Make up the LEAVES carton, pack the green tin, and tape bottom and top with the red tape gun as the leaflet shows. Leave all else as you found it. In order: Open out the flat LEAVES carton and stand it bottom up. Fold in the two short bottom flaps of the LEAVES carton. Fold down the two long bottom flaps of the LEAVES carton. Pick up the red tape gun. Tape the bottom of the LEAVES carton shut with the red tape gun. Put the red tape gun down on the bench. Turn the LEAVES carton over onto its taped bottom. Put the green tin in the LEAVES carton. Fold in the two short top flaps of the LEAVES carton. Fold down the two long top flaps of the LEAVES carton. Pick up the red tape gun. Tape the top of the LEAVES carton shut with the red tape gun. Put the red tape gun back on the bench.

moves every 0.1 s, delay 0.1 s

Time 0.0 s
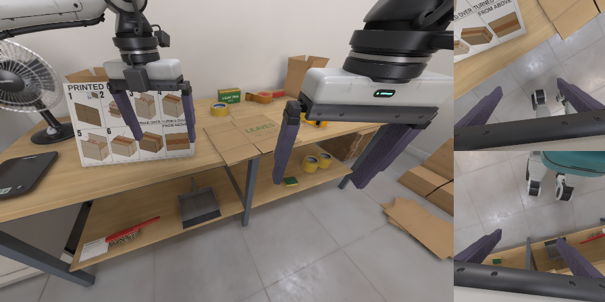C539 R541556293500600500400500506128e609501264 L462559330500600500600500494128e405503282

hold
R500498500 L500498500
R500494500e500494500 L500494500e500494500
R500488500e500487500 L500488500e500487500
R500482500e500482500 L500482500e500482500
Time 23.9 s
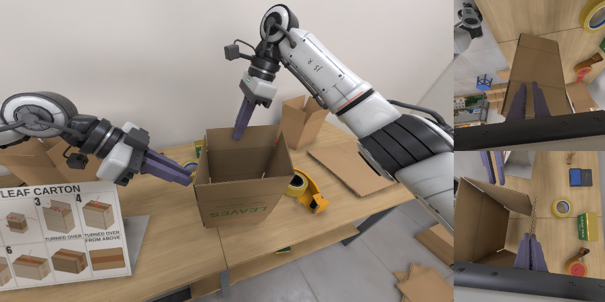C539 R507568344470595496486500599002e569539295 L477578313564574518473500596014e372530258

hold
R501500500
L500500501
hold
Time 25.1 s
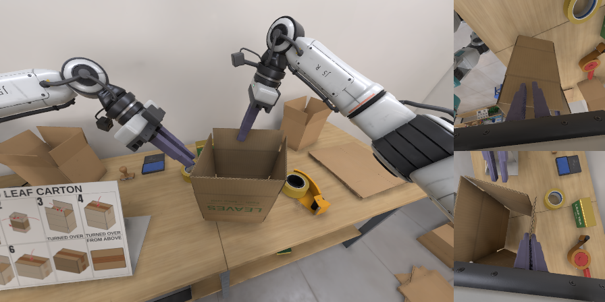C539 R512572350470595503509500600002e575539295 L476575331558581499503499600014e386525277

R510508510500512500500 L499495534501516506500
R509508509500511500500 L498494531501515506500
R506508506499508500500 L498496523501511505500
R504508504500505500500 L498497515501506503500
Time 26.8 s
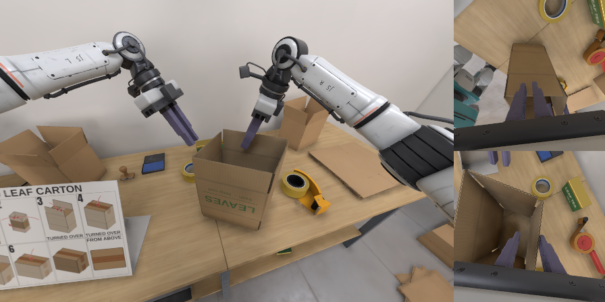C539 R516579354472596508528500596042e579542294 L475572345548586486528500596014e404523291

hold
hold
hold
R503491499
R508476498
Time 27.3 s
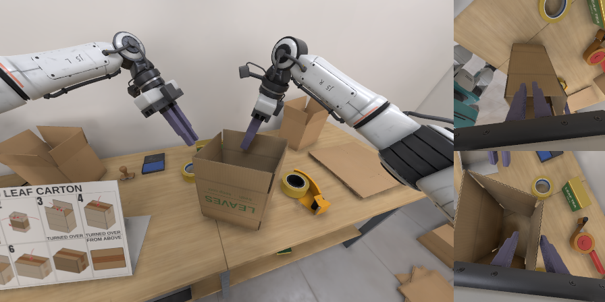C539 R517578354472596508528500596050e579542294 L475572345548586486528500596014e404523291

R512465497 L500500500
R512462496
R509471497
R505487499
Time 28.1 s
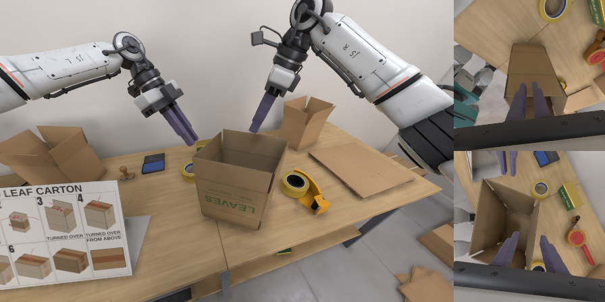C539 R522562353471595508527500596050e580533293 L475572345548586486528500596014e404523291

R510492501510490499500 L500489497508511498540
R518487500516480498500 L503483493513520498540
R524483498521472496500 L507480489517527497540
R527484493522468495500 L512483487519532497540e500493498
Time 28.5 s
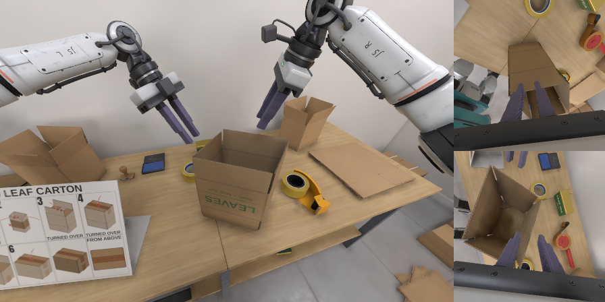C539 R529557353470593522499477597040e591534290 L477565342548587489553482583046e402522289

R525488488520465494500 L516489485519534498540e504494501
R523495483517463493500 L520495484518535499540e507497503
R521503479513463492500 L521499484517536499538e509499505
R518513475509462492500 L521501484516536499500
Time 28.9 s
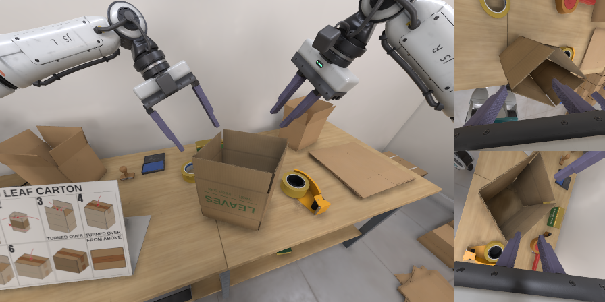C539 R540554346465589529448455573040e606538282 L485562335543589489585463537124e405520290

R515520474505462493500 L519501484515535499500
R512524477502466494500 L516501486513531499500
R508524481501472496500 L512501489512526498500
R504518487500480497500 L508500492508518498500
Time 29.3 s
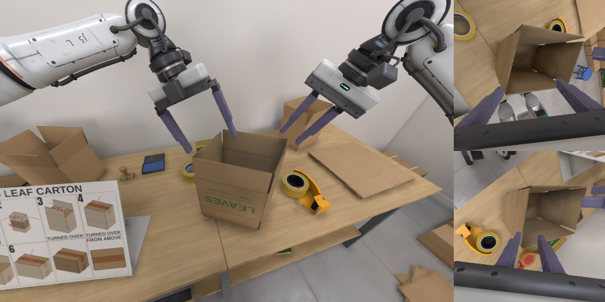C539 R545564336461591516416458535040e612545277 L492563329539591488590459485124e408521292

R502511493500488498500 L504499495505511499500
R501506497500495499500
L501500499500501500500
hold
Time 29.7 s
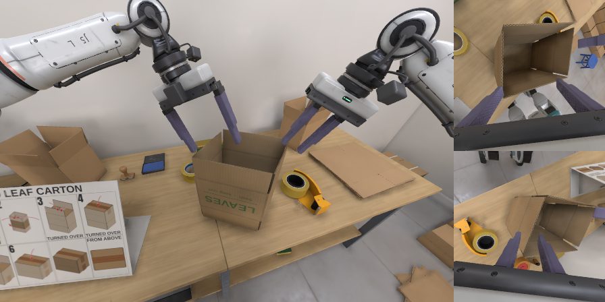C539 R546567333461591512412459525040e612546277 L493563328539591489588460475124e409521293

hold
hold
hold
R495508508 L490508509
R490516515500499500500 L483515516
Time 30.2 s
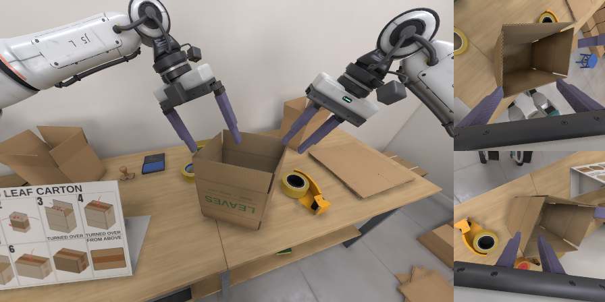C539 R545568335461591512412459526040e611546278 L492564329539591489588460475124e408522293

R486522511 L492522510
R485522504 L506523498e499506501
R481516502 L518516491
R477509505 L523508491
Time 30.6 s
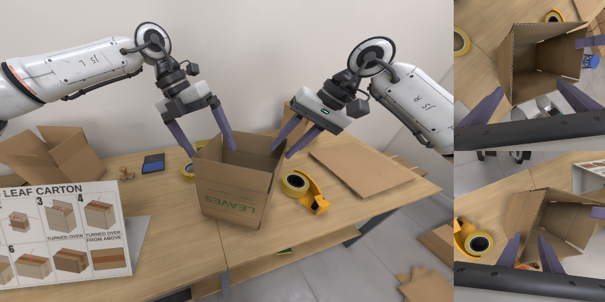C539 R539576338461591511412459525040e609549279 L492572331539591488588459475124e407525293

R476506507 L525507492
R477508507 L525509493
R479513506501500502500 L524514493
R481518505501500505500 L521518494
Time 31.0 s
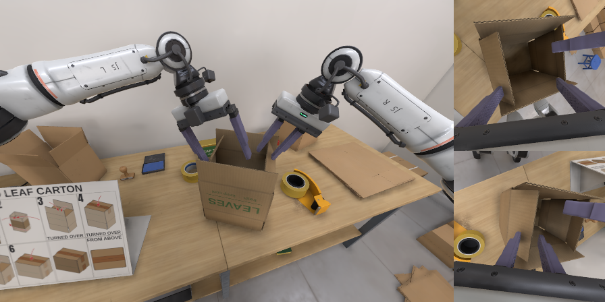C539 R530579341461592511412460525040e603550284 L502575328538592489588461475124e413525296

R487519504503500510500 L515520495
R492519503504500516500 L511521497
R497516501505500518500 L507520498500500500500
R500514500505501517500 L504520498501500503500
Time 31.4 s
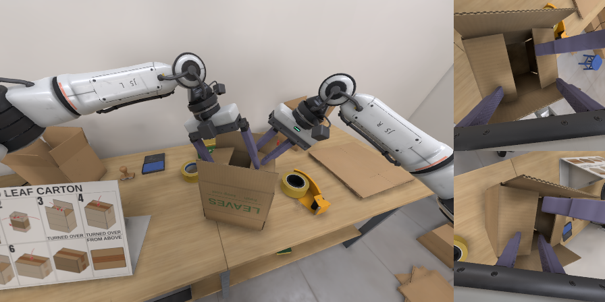C539 R525587342443581516422441522040e607561278 L507584326537592490589461475124e416529298

R501508500504501514500 L503520499502500510500
R503503500503500511500 L503520499504500517500e533486506
R504502499502500509500 L502520499506500520500
R506499499502500508474 L501519499506500520500
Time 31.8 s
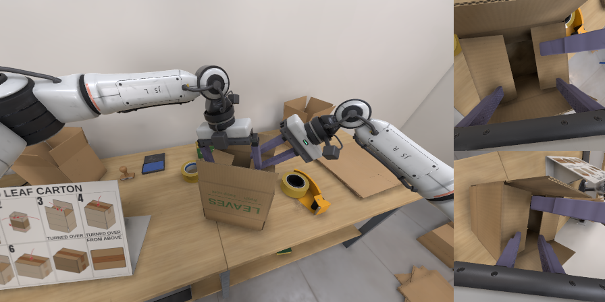C539 R525588342431569520433428519039e612567272 L508590326519598495594481473124e425526300

R516487498502500509500 L500514500504500514500
R527473497503500510500 L500508501502500507500
R534460498504500511500
R535457500503499511500 L499505500500499501500
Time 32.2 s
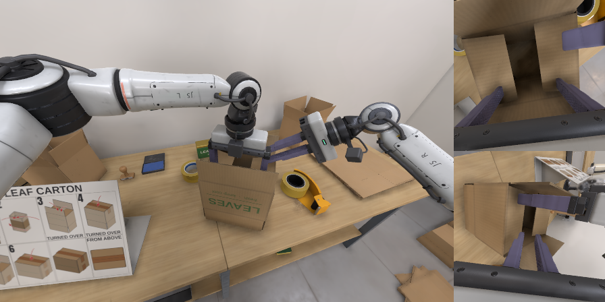C539 R535577341421556523446417515013e619569263 L509594326500600500596500472124e438522301

R527463511502499509500
R516472524502500507500
R501485539
R490496547
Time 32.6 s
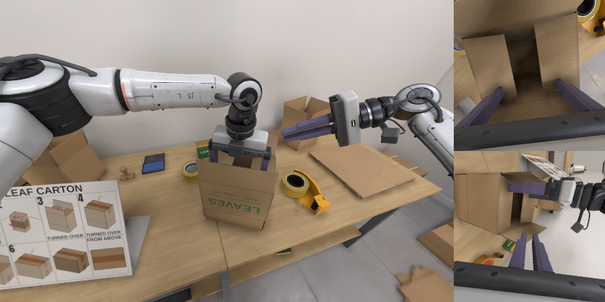C539 R543565348415547524455412513013e619566264 L509594326500600500596500472124e438522301

R477508539
R469517526
R466523513
R467522502
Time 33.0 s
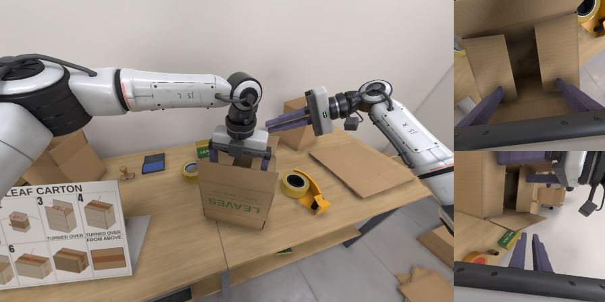C539 R533569362415547524455412512013e607564277 L509594326500600500596500472124e438522301

R476513488
R486505476
R491505470
R491510471
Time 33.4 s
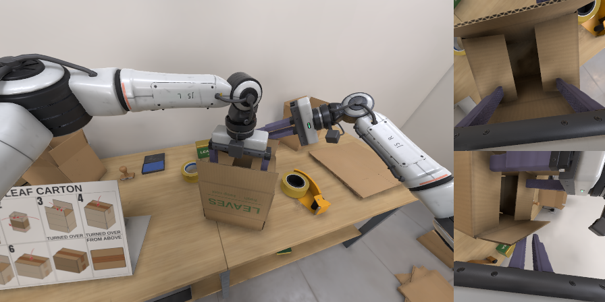C539 R524574355415547525455412512013e607569275 L509594325500600500596500472124e438522301

R491519474
R492525479 L500502504
R495528487 L500491504
R497530494 L500477505500500499460
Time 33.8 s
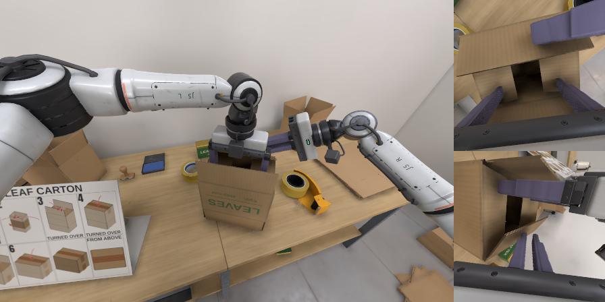C539 R521581346415547526455412512013e612574268 L508594325500600499596500473123e438522301

R499526499 L500462504500500497460
R500520502 L500451501499500495460
L499446497497500491500
R499512501 L499450492496500487460e476485492
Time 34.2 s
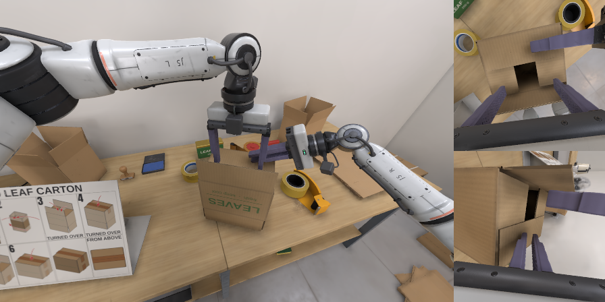C539 R521587346415545525456411512012e612578265 L509576326506600499596494472100e436516299

L501465484495500484460
L504481475494500482460
L506497468493500480460
L507505463493500478460
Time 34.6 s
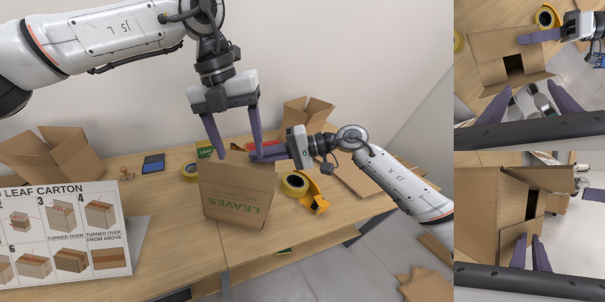C539 R521588346414545525456411512012e612578265 L510563317531595492591468474077e423514296

L507507461492500478460
L507506464493500480469
L504504478495500487500
L501501493
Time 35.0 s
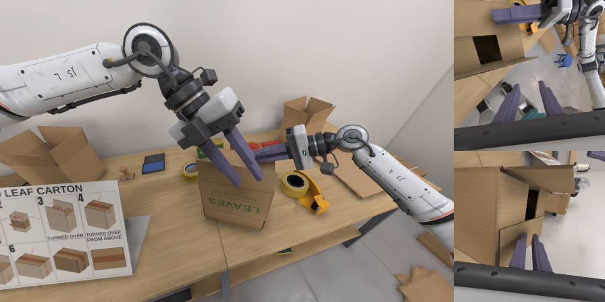C539 R521588346414545525456411512012e612578265 L513565301558580484577440478037e405527293

hold
hold
hold
hold
hold
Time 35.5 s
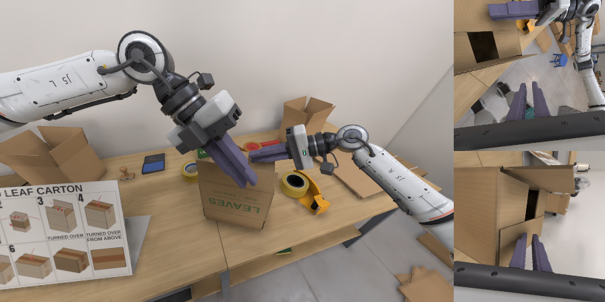C539 R521588346414545525456411512012e612578265 L513565300559579483576438479014e403529292

hold
L500502503
hold
hold
hold
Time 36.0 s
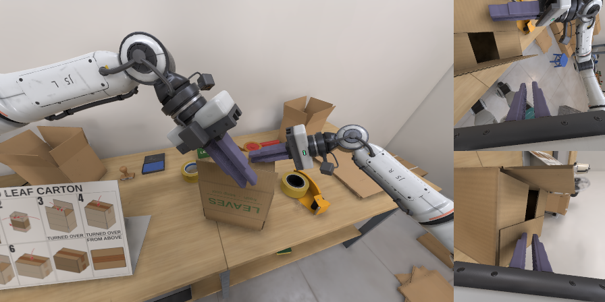C539 R521588346414545525456411512012e612578265 L513565301559579483576438479014e403529292

L505509517500497500500e505501503
L510518533500494500500e510503506
R499511501 L510521535500495500500
L507519530
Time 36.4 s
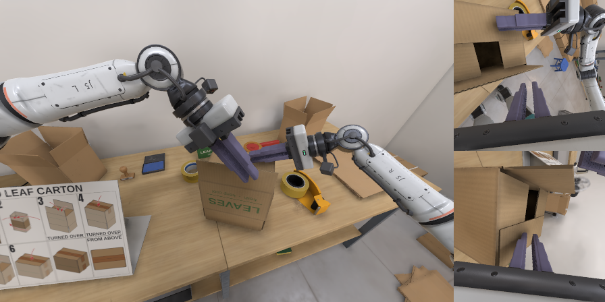C539 R521588346414545525456411512012e612578265 L516571311560579486577439483014e406531294

L506514529
L506510530
L506513530
L506518529
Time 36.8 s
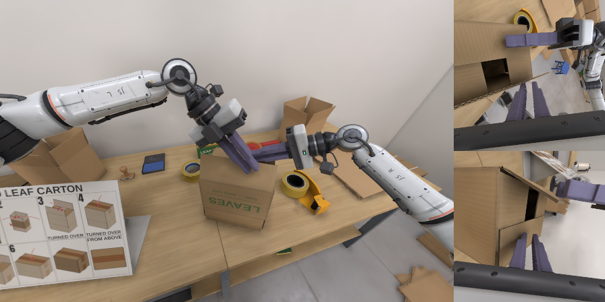C539 R521588346415545526456411511012e612578265 L519576321560579486577438483014e411533297

L504524524
L503526519
L502523513
R499509498 L499516508
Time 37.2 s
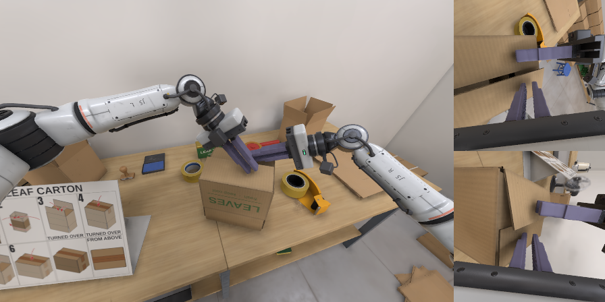C539 R521588347415545526456411511012e612578265 L520585329560579486577438484014e416539299

R503495500497498499500 L487497503
R509479503498497499500 L474478501e478486491
R513466507499497499500 L468467499
R513462506499497499500 L468464498
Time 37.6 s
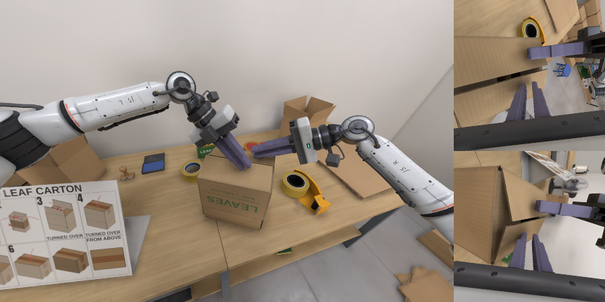C539 R524579347414546522455411512013e611574268 L512579329560579487577438483014e409536296

R512461506500497499500 L470464497
R511464506500497500500 L472467497
R507478504 L483480498
L495493499
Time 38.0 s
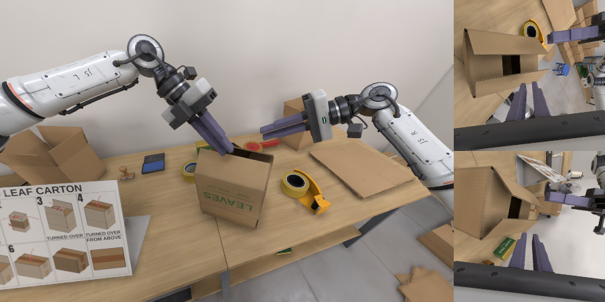C539 R528565349414547519454412510013e610566274 L501566328560579487577438483014e403531292

L500500500
hold
hold
R500500500
R500500500
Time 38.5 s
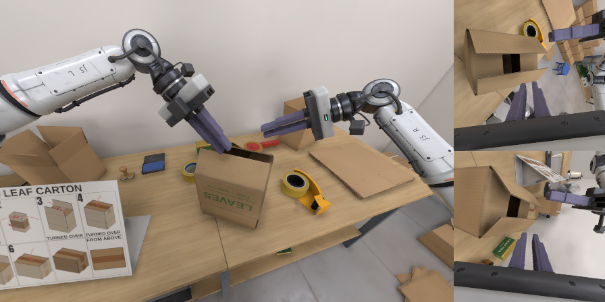C539 R528565349413547519455411510013e610566273 L500565328560579487577439483014e403531292

L500501499
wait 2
L500500500
hold
B498500496
B491500486
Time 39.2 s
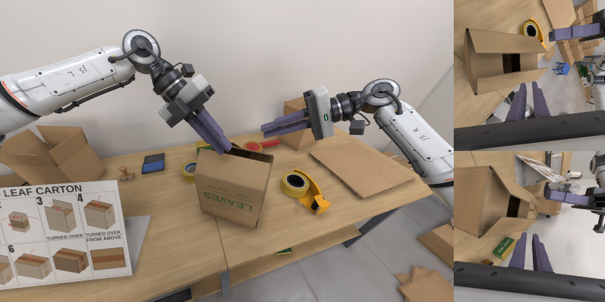C539 R528565349413547519455411510013e610566274 L500566328560579487577439483014e402531292

B482500473
R502499498 L502499498 B473501459
B465502447
B459502437
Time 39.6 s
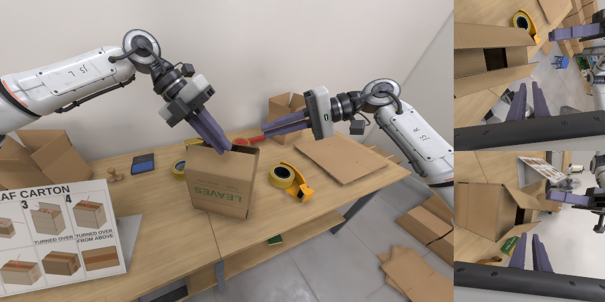C539 R529565349413547519455412510013e610566273 L501566327560579487577438483014e403531292

B456503431
R501499499 B454503428
L500500500 B455503429
B457503433
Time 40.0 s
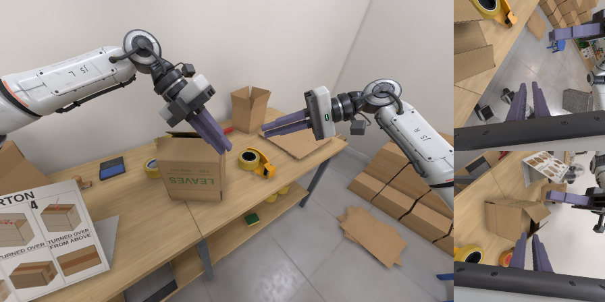C539 R529565349413546519455411510013e610566273 L501566328560579487577439483014e403531292

B461503439
R499501500500500499500 B467502448
B475501460
R499501502 B483500474
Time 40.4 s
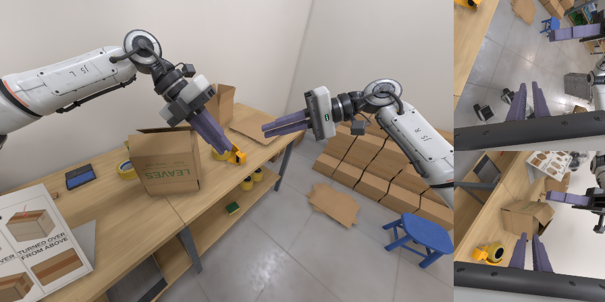C539 R529565349414547519454412510013e610566277 L501566328560579487577439483014e402531292

R498501502 L498501501 B493500488
R497501501 B503500495
B513500493
R500501502 L500501502 B522500486
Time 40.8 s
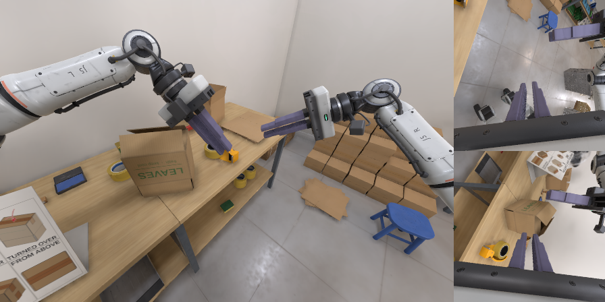C539 R528565349414547519454412510013e611566274 L501566328560579487577439483014e403531292

B530499478
R501501501 B539499471
B547498466
R501501501 L501501501 B553498462
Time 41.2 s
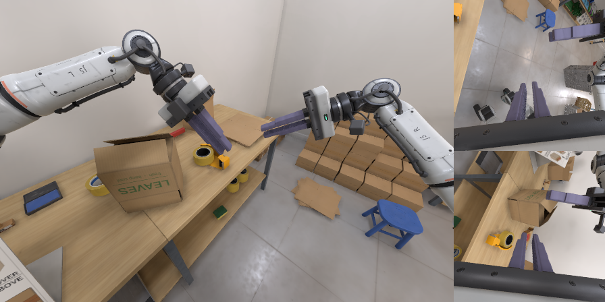C539 R528565350414547519454412510013e609566273 L501565328560579487577439483014e401531288

B558498458
L501500500 B563498455
B566497453
R501501501 B567497451
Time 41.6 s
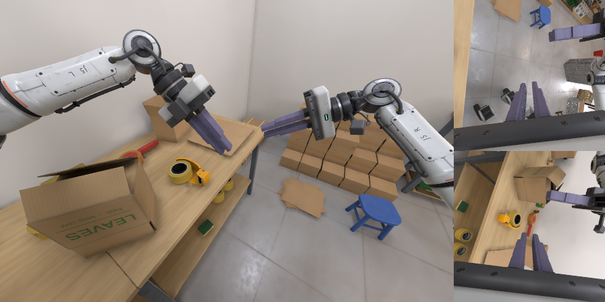C539 R529565349414547519454412510013e609566272 L501566328560579487577439483014e401531287

B567497451
B566497453
B564497455
B559497457
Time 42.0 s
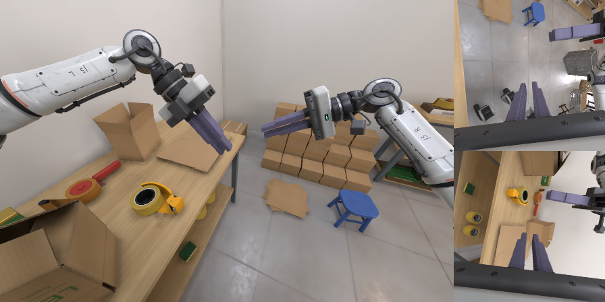C539 R529565349414547519454412510013e611566273 L501566327560579487577439483014e403531292

B554498461
B547499466
B540499471
B532499477
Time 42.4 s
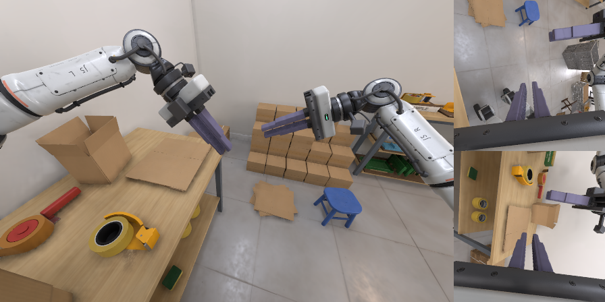C539 R529565349414547519454412510013e610566272 L501566327560579487577439483014e402531288

B523499484
R498499499 L499499499 B513500490
hold
hold
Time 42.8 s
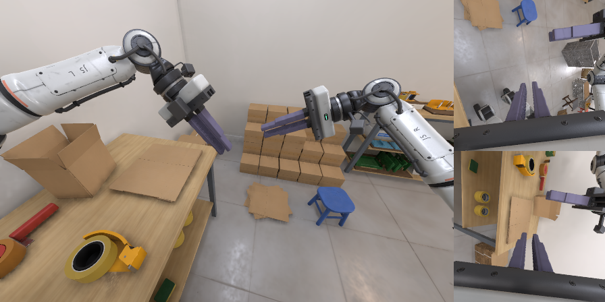C539 R528565349414547519454412510013e610566273 L501566327560579487577439483014e403531292

hold
hold
hold
hold
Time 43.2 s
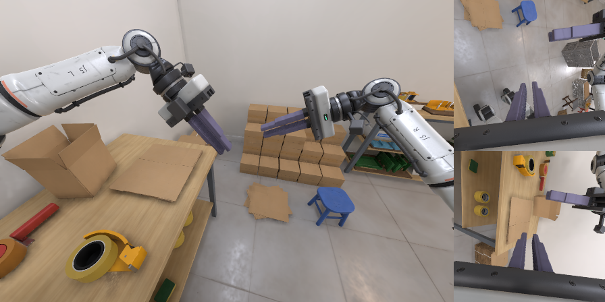C539 R528565349414547519454412510013e610566273 L500566328560579487577439483014e403531292

hold
L496500500496497498540
L490501500492493495540
L480501501485486490540
L471501502479479485540
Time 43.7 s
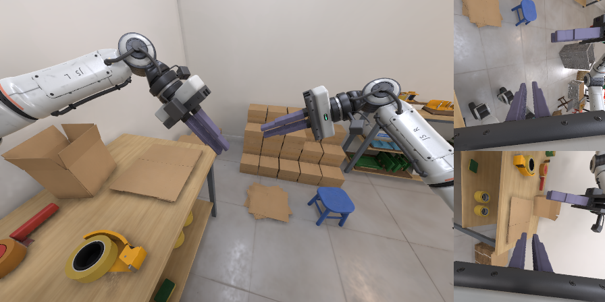C539 R528565349414547519454412510013e610566273 L498566328563576486576435491014e400533290

L462503503474473482540
L457504503470469481523
L455505504470467481500
L453506505471466482500e461507441
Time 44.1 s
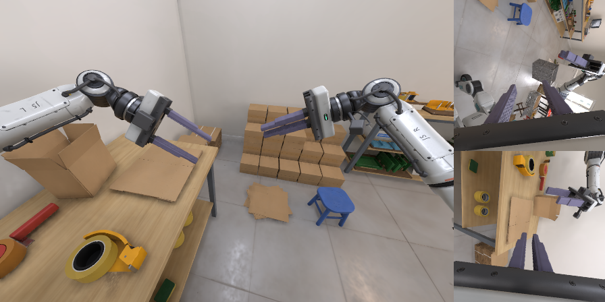C539 R528565349414547519454412510013e610566273 L483567329585552491550425544060e382544275

L451508506471465483500
L450509507472464483500
L449511506473464483500
L447513506474463484500
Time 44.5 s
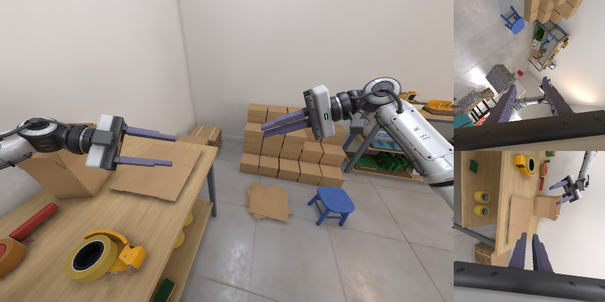C539 R528564349414547519454412510013e610566274 L462570331593529523495448585060e367545247

L445515506475462485500
L444516505476462485500
L443517503477461485500
L442518502478461485500
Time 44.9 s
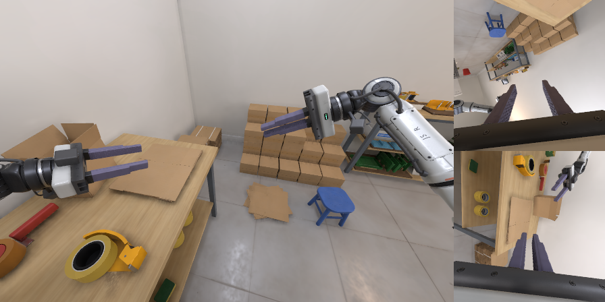C539 R528564349414547519454412510013e610566274 L438576333574525563437490577060e364538223

L442519501479460484500
L441520500480459485500
L441521497482459485500
L442522495483459485500
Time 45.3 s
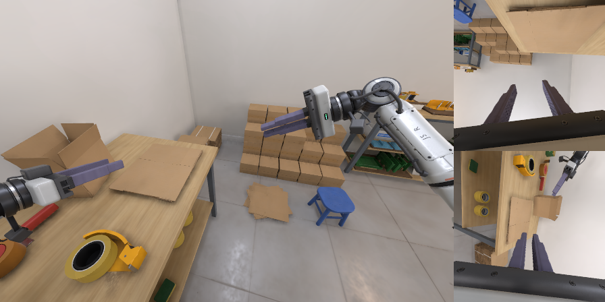C539 R528564349414547519454412510013e610566274 L412584333534536587407528524060e366533208

L442523494484459485500
L442524492485459486500
L443523490486458485500
L444523488487456485500
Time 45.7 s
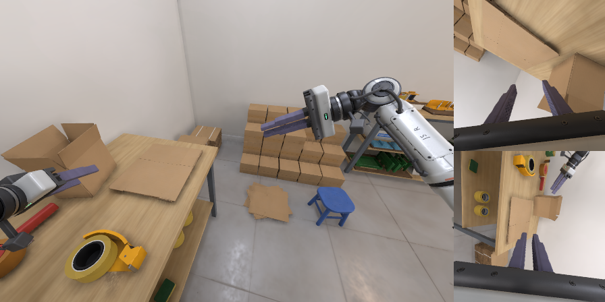C539 R528564349414547519454412510013e610566274 L387594330490555583422547459060e366535208

L445523486489456485500
L446524485490455484500
L448524484491455483500
L451524484493455483500
